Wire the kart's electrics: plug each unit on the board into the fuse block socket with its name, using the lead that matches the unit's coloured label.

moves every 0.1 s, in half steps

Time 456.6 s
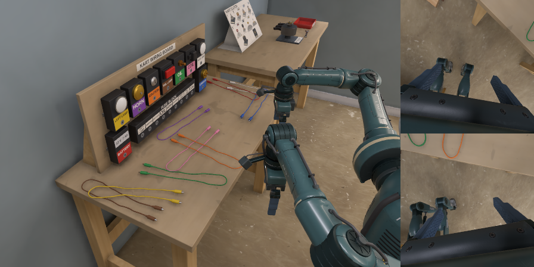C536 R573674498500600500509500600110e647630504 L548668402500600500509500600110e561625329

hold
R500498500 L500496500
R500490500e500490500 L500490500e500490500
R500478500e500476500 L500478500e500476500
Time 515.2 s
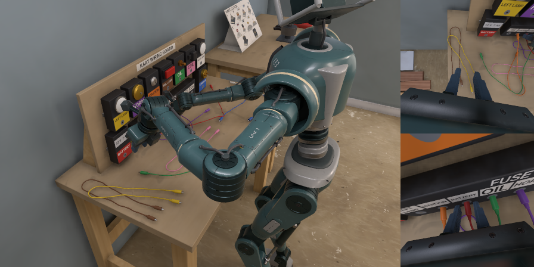C536 R448706551441574533548500588028e553661551 L448654443463587534567500574028e510608361

R511488498 L495520510501518501500
R524474496 L495538518503532503500
R537464501499498499500 L494554528507548504500
R551456513 L493568534510562505500
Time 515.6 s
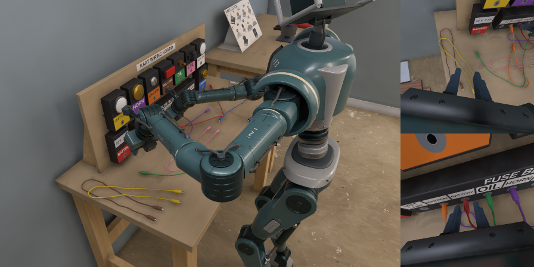C536 R453701551441574532547500588028e557662555 L447661447470585543582500557028e508609362

R564450530499496496500 L495574535510572505500
R574448546499494496500 L501570530510576505500
R582448558497492494500 L509560521508578503500
R586448562497492494500e567488577 L519548512507578502500
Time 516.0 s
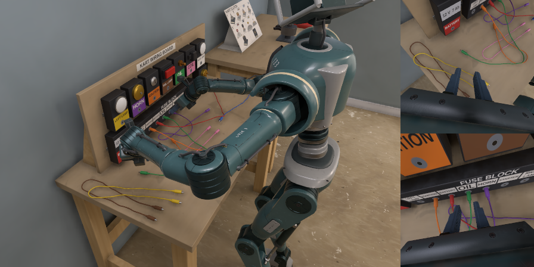C536 R468691558441576529544500590028e569664567 L447676453496581558600499508028e501613368

R586446565499492493500 L525540506507578502500
R586446565499494493500 L528536501506578500500
R586448565497494491500 L530534497504578499500e460524548
R586450565497492491500 L528534495504578499500e456518555
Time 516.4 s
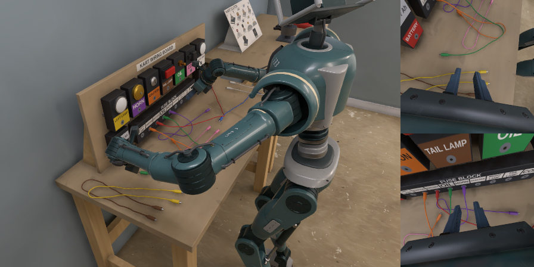C536 R486679571444579524539499592028e584660581 L453684453528579555589500454028e493619377

R587450566497492494500 L529534492504578499500e456520561
R590454566497492494500 L529534492503578497500
R589454565499492493500 L527534491503576497500
R589456565497492491500 L526534489502576496500
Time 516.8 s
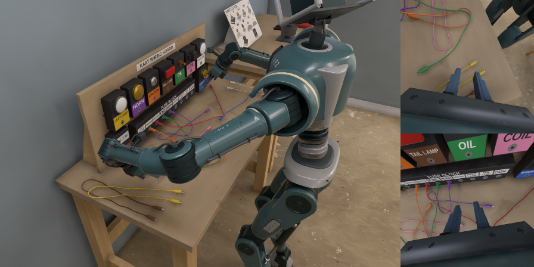C536 R505669584446582520534500594028e601651592 L459691451555577533551500414028e485624390

R589456568497492491500 L523534487500576497500
R590456569499492493500 L522534488500576497500
R590458566499492493500e607400526 L520536486500574497500e481514565
R580462559499492493500 L519538488500564497500
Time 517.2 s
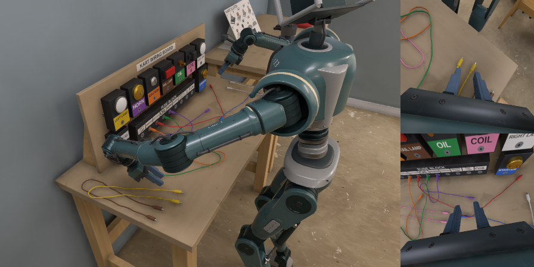C536 R524660597449585515528500596028e623634599 L463699449566575499499500400028e480628404

R568468549497494494500 L516540488500552497500
R549476534499496496500e559376502 L516542491500536497500
R531484521500496497500e535372500 L513542493500520500500
R514492512e514414495 L507532496500508500500
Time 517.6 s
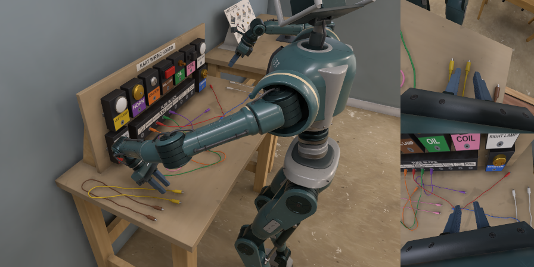C536 R534654604451586513524500597028e636609599 L467707446564574481471500404028e480632411

Re506462497 L504520499
hold
hold
L500500500
hold
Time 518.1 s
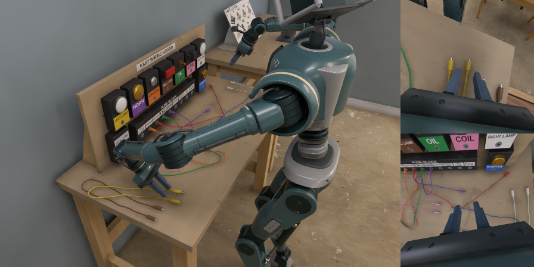C536 R535654605451586513524500597028e637604599 L467710446564574480471500404028e480633412

L501502499
L506508497
L513516493
L521524491
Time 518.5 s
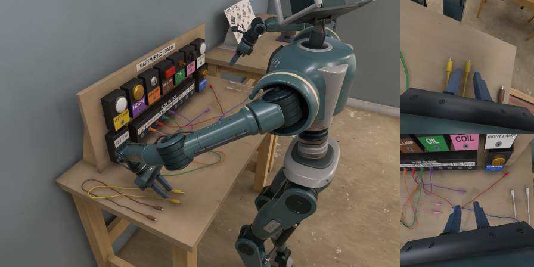C536 R535654605451586513524499597028e637604599 L469712445564574480471500404028e481634411

L527530488500500503500
L526530489
L521526494
L517520495
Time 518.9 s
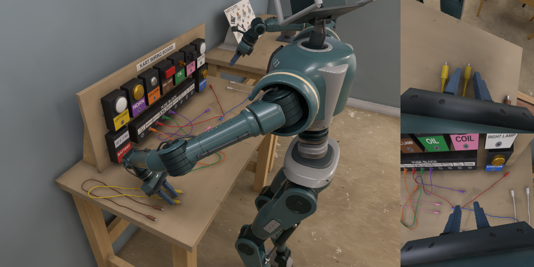C536 R535654605451586513524499597028e637604599 L474718444563575480471500404028e482636408

L510512496
L506506497
hold
L503504500500500500472
hold
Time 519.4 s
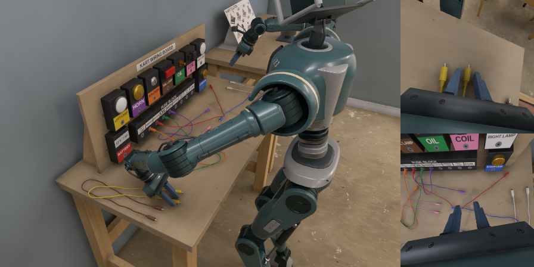C536 R535654605451586513524499597028e637604599 L475719443563575481471500404028e483637407

hold
hold
hold
hold
